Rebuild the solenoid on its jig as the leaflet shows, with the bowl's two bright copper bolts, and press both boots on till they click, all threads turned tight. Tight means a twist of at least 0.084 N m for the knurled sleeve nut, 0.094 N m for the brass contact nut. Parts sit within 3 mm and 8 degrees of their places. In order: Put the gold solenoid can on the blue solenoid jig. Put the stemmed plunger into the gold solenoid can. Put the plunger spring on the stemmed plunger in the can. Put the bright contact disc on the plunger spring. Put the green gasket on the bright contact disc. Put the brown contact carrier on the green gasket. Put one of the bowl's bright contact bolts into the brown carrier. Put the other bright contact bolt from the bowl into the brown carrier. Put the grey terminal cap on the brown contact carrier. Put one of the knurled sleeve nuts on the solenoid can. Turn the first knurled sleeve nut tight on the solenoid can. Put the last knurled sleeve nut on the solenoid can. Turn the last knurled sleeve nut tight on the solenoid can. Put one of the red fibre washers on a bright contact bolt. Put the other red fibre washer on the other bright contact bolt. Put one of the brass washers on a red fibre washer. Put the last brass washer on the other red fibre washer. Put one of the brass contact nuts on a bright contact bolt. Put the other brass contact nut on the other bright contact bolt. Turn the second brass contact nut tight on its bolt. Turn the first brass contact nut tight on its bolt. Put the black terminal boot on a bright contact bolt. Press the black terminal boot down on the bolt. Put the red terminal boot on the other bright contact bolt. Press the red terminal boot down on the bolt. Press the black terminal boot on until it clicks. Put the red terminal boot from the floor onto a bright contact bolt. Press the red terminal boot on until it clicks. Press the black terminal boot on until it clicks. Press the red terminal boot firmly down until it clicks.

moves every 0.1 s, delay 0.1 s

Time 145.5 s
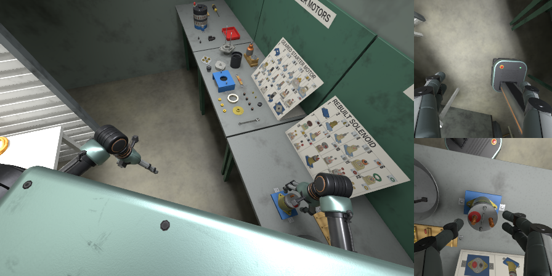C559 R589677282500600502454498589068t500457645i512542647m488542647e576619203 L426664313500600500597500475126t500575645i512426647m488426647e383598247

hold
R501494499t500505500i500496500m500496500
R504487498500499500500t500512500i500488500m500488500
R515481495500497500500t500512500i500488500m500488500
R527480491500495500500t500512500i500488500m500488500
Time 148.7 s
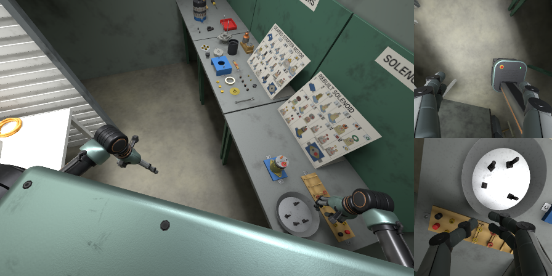C559 R621687274499600502436498577018t500482645i512517646m488517646e603605201 L426664314500600501597500475126t500575645i512426647m488426647e383598249

hold
hold
hold
R505500495501501500500 B500500500
R513503495500502500500
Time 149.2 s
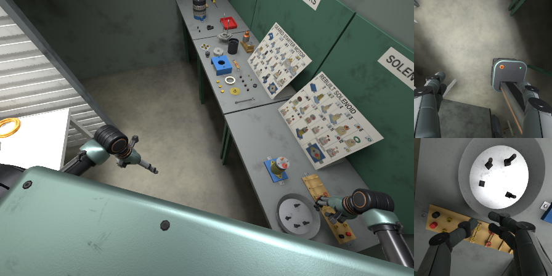C560 R621687273499600502436498577018t500482645i512517646m488517646e603605198 L426664313500600500597500475126t500575645i512426647m488426647e383598246

R523508494500505501500
R530510493501506501500
R531509491501506500500
R526508491500505500500
R516508493500503500500
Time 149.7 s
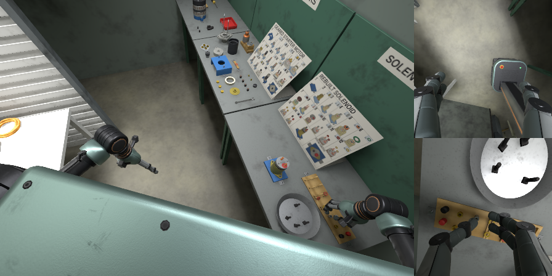C560 R635692269498600503444497582018t500482645i512517646m488517646e608601200 L426664313500600500597500475126t500575645i512426647m488426647e383598246

R504506497
R499503499
hold
hold
hold
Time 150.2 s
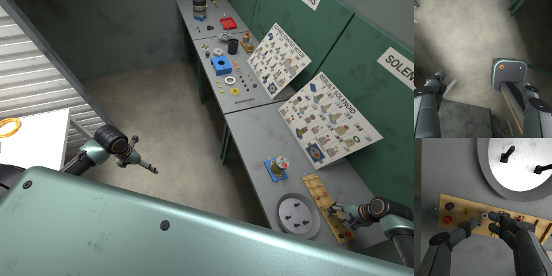C559 R638695268498600503445497583018t500482645i512517646m488517646e608602202 L426664313500600500597500475126t500575645i512426647m488426647e383598247

hold
hold
hold
R500503500500495500500
R500507500500489500500
R500511500500490500500
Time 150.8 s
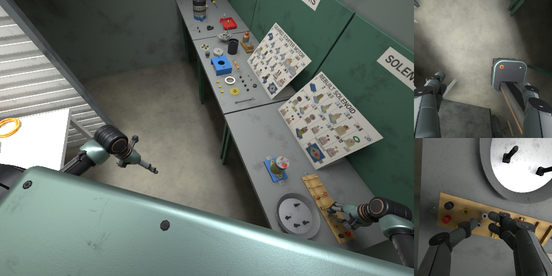C559 R638696268498600502440497580018t500482645i512517646m488517646e607603202 L426664313500600500597500475126t500575645i512426647m488426647e383598247

R500515500500494500500
R499514500
R499510500
R500507499
R500504499
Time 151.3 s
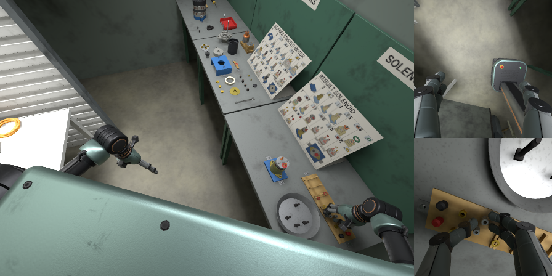C560 R638703268498600502434497575018t500482645i512517646m488517646e603607207 L426664313500600500597500475126t500575645i512426647m488426647e383598247

R500502500
hold
hold
hold
Rt500505500i500496500m500495500
hold
